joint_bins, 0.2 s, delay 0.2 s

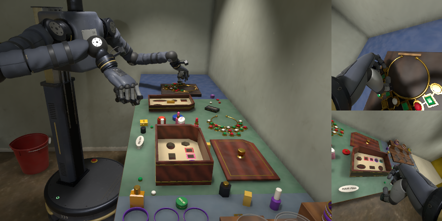R joints 32 77 -29 128 49 -79 60, 478 -364 983, 5 -2 -100, 96 -26 5, 16, tips 17 25 106, 17 68 108, 6 44 74, -10 40 66, -21 39 60. L joints 10 49 -10 103 12 -93 76, 489 496 830, 2 4 -100, -43 -90 -5, 16, tips 17 -25 106, 17 -69 108, 6 -44 74, -10 -41 66, -21 -39 60. Torso joints 683. Base. Camera 807 -1054 1290, -25 89 -39, 96 28 2

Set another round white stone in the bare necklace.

128 128 128 128 128 128 128 42 128 128 128 128 128 128 128 128 128 128 128 128 128 128 128 154 106 110 106 115 126 125 43 128 128 128 128 128 128 128 128 128 128 128 128 128 128 128 128 128 128 128
